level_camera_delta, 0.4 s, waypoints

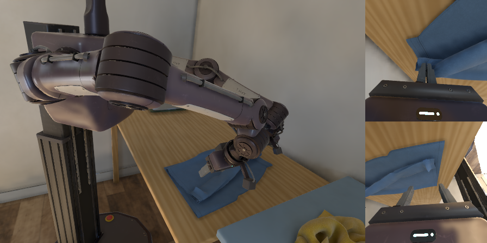R 131 394 552, -27 81 51, -89 0 -46, 66. L 385 456 822, 11 86 50, -98 19 -10, 2. Base. Camera 528, 4 39 92, 100 -9 0

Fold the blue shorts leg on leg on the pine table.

R501500508499500498460 L500500500500500500498 B500500500
